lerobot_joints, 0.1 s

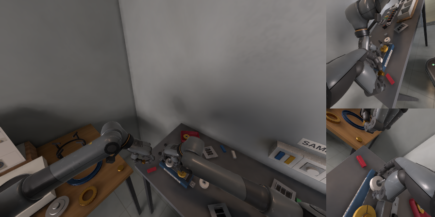R joints 38 38 -59 116 42 -60 17, 487 40 51, 1 0 -100, 52 85 1, 27, tips 17 16 123, 26 73 125, 6 45 64, -14 43 56. L joints 7 61 -14 138 77 -71 -19, 419 156 121, 0 -1 -100, -33 95 -1, 4, tips 17 -31 107, 25 -58 109, 6 -45 65, -13 -42 58. Torso joints 692. Base. Camera 138 16 618, 83 15 -54, 18 -98 0
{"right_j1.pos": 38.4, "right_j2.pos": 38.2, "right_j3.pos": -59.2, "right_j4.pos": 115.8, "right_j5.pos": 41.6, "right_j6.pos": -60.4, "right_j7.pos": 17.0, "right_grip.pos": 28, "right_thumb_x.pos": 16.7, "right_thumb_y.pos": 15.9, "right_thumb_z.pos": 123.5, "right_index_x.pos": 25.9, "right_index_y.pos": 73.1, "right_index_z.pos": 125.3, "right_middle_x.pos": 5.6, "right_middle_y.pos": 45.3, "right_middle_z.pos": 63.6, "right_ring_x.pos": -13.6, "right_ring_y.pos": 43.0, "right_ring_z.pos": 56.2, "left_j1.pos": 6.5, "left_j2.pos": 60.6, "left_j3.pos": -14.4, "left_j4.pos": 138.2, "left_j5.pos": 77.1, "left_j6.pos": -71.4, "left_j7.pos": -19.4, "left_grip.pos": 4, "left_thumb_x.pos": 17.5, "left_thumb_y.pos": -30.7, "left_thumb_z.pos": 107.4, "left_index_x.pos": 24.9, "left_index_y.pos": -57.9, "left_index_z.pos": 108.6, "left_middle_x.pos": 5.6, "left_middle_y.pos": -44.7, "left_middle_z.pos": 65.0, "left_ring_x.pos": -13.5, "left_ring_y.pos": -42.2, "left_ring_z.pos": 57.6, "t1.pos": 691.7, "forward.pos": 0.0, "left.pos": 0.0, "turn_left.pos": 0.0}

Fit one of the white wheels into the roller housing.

{"right_j1.pos": 39.3, "right_j2.pos": 38.8, "right_j3.pos": -58.1, "right_j4.pos": 117.5, "right_j5.pos": 42.8, "right_j6.pos": -62.1, "right_j7.pos": 17.7, "right_grip.pos": 31, "right_thumb_x.pos": 16.7, "right_thumb_y.pos": 13.9, "right_thumb_z.pos": 123.5, "right_index_x.pos": 25.8, "right_index_y.pos": 74.4, "right_index_z.pos": 125.3, "right_middle_x.pos": 5.6, "right_middle_y.pos": 45.4, "right_middle_z.pos": 63.5, "right_ring_x.pos": -13.5, "right_ring_y.pos": 43.0, "right_ring_z.pos": 56.1, "left_j1.pos": 6.5, "left_j2.pos": 60.6, "left_j3.pos": -14.4, "left_j4.pos": 138.3, "left_j5.pos": 77.1, "left_j6.pos": -71.4, "left_j7.pos": -19.3, "left_grip.pos": 0, "left_thumb_x.pos": 18.5, "left_thumb_y.pos": -34.7, "left_thumb_z.pos": 106.3, "left_index_x.pos": 24.9, "left_index_y.pos": -53.1, "left_index_z.pos": 105.9, "left_middle_x.pos": 5.6, "left_middle_y.pos": -44.7, "left_middle_z.pos": 64.9, "left_ring_x.pos": -13.4, "left_ring_y.pos": -42.2, "left_ring_z.pos": 57.5, "t1.pos": 691.8, "forward.pos": 0.0, "left.pos": 0.0, "turn_left.pos": 0.0}
